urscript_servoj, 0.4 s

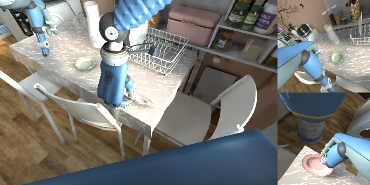R joints 123 13 51 113 -59 -48 -59, 489 -59 126, 36 -34 -87, -61 62 -50, 0, tips 27 63 197, 37 87 200, 7 86 198, -22 83 192. L joints 150 -5 -3 101 22 -12 -18, 760 249 294, 0 0 -100, -100 0 0, 154, tips 26 17 196, 37 -167 198, 7 -168 200, -22 -169 194. Torso joints 231. Camera 96 -16 621, 63 -14 -76, -22 -98 0
servoj([2.1546, 0.2262, 0.8951, 1.9781, -1.0322, -0.8404, -1.0300]) # right
rq_move(255) # right
set_thumb([0.027, 0.063, 0.197]) # right
set_index([0.037, 0.087, 0.200]) # right
set_middle([0.007, 0.086, 0.198]) # right
set_ring([-0.022, 0.083, 0.192]) # right
servoj([2.6113, -0.0907, -0.0486, 1.7623, 0.3858, -0.2128, -0.3127]) # left
rq_move(0) # left
set_thumb([0.026, 0.017, 0.196]) # left
set_index([0.037, -0.167, 0.198]) # left
set_middle([0.007, -0.168, 0.200]) # left
set_ring([-0.022, -0.169, 0.194]) # left
set_torso([0.231])

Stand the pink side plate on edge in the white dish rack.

servoj([2.1317, 0.4957, 0.9778, 1.8326, -0.8098, -0.9386, -1.2481]) # right
set_thumb([0.030, 0.088, 0.187]) # right
set_index([0.036, 0.071, 0.194]) # right
set_middle([0.008, 0.081, 0.196]) # right
set_ring([-0.022, 0.082, 0.192]) # right
servoj([2.6119, -0.0926, -0.0486, 1.7630, 0.3861, -0.2126, -0.3119]) # left
